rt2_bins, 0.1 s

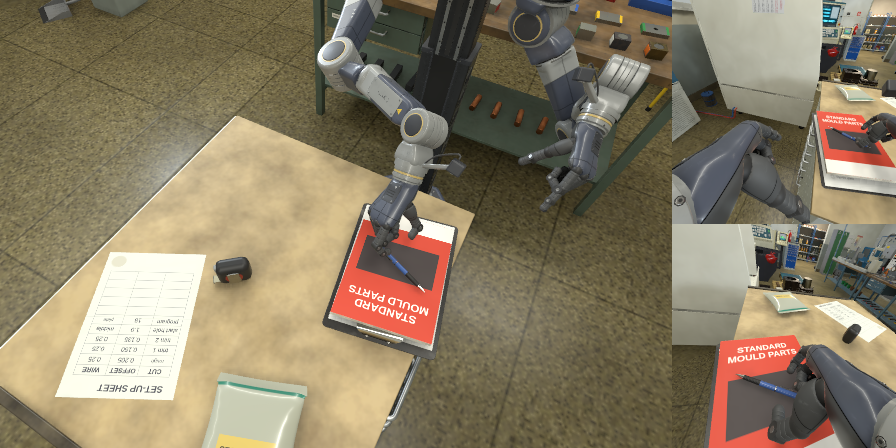R 667 157 73, 18 39 -90, 91 -42 0, 31, tips 16 15 108, 16 79 109, 6 43 73, -10 41 63, -22 40 58. L 458 342 167, 34 -51 -79, -83 -56 0, 72, tips 16 12 123, 15 -105 124, 6 -44 75, -10 -40 67, -21 -39 59. Camera 1102 230 778, -50 -25 -83, -48 88 2

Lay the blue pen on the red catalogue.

0 116 120 138 135 125 129 169 128 128 128 128 128 128 128 128 128 128 128 128 128 128 128 128 128 128 128 128 128 64 128 128 128 128 128 128 128 128 128 128 128 128 128 128 128
